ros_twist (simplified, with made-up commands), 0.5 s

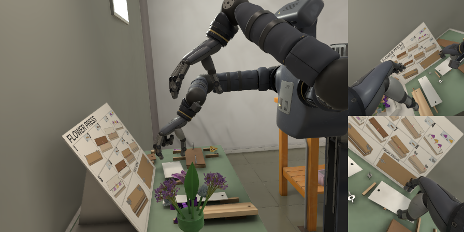R 553 95 74, 0 10 -100, 99 14 1, 61, tips 15 9 124, 24 85 125, 6 85 125, -10 40 66, -21 39 60. L 456 302 320, 0 0 -100, -100 0 0, 96, tips 15 12 123, 21 -106 124, 4 -106 125, -13 -107 122, -28 -104 102. Base. Camera 486 1053 423, 5 -98 -21, -100 -3 -8

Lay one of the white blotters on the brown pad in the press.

right_twist: {linear: {x: 0.002, y: 0.003, z: -0.008}, angular: {x: 0.00, y: 0.00, z: 0.00}}
right_gripper: {position: 0.061}
right_thumb: {thumb_x: 0.000, thumb_y: 0.000, thumb_z: 0.000}
right_index: {index_x: 0.000, index_y: 0.000, index_z: 0.000}
right_middle: {middle_x: 0.000, middle_y: 0.000, middle_z: 0.000}
right_ring: {ring_x: 0.000, ring_y: 0.000, ring_z: 0.000}
right_little: {little_x: 0.000, little_y: 0.000, little_z: 0.000}
left_twist: {linear: {x: 0.000, y: 0.000, z: 0.000}, angular: {x: 0.00, y: 0.00, z: 0.00}}
left_gripper: {position: 0.096}
left_thumb: {thumb_x: 0.000, thumb_y: 0.000, thumb_z: 0.000}
left_index: {index_x: 0.000, index_y: 0.000, index_z: 0.000}
left_middle: {middle_x: 0.000, middle_y: 0.000, middle_z: 0.000}
left_ring: {ring_x: 0.000, ring_y: 0.000, ring_z: 0.000}
left_little: {little_x: 0.000, little_y: 0.000, little_z: 0.000}
cmd_vel: {linear: {x: 0.000, y: 0.000}, angular: {z: 0.000}}
